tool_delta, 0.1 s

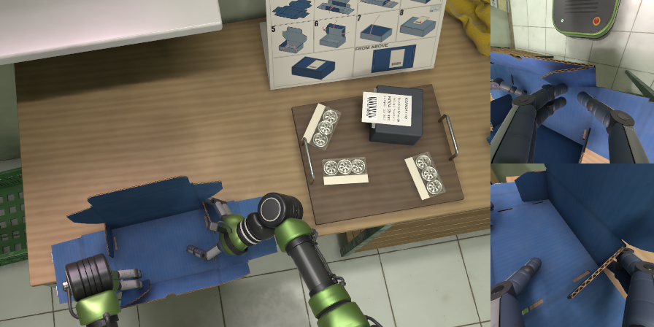R -115 1329 222, -75 60 28, 23 -15 96, 95, tips 0 -56 145, 12 57 146, -12 56 147. L -266 1314 90, 40 91 9, -89 41 -20, 14, tips 0 16 145, 12 -15 147, -12 -16 146. Base. Camera 1354, 0 96 27, 100 0 0

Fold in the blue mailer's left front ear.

R494498504498499497497t500501501i500498500m500497500 L482523482500500500499t500500500i500500501m500501500 B500500500
